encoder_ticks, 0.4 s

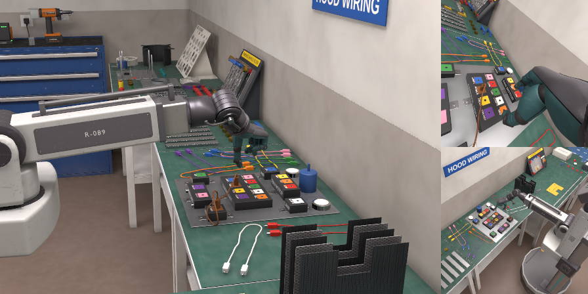R joints -8 94 40 33 -60 -42, 642 198 152, 5 17 -98, 71 68 16, 33, tips 15 13 122, 15 86 123, 6 36 87, -8 31 78, -18 32 71. Torso joints 593. Base. Camera 360 -1213 678, 14 94 -33, 99 -15 0
1953,3118,40,2425,1363,1571,33,15,13,122,15,86,123,6,36,87,-8,31,78,-18,32,71,593,0,0,2048

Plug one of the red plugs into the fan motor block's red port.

2075,3110,92,2499,1153,1238,20,15,20,122,15,71,123,6,36,87,-8,31,77,-18,32,70,593,0,0,2048
